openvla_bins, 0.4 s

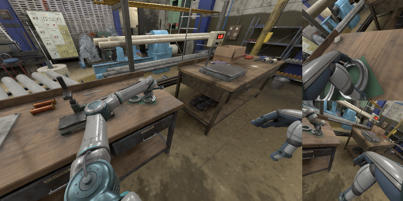R 334 106 296, -21 74 64, 33 -56 76, 93, tips 15 -10 122, 21 103 119, 4 105 123, -13 105 119, -28 101 98. L -10 -18 845, 0 81 59, 15 59 -80, 93, tips 16 12 122, 22 -105 119, 4 -106 123, -13 -102 120, -28 -96 101. Camera 501, 0 -81 -59

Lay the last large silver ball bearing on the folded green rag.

128 128 128 128 128 128 255 128 128 128 128 128 128 128 128 128 128 128 128 128 128 128 128 127 128 129 128 128 255 131 149 123 129 108 119 128 111 121 127 115 124 128 120 123
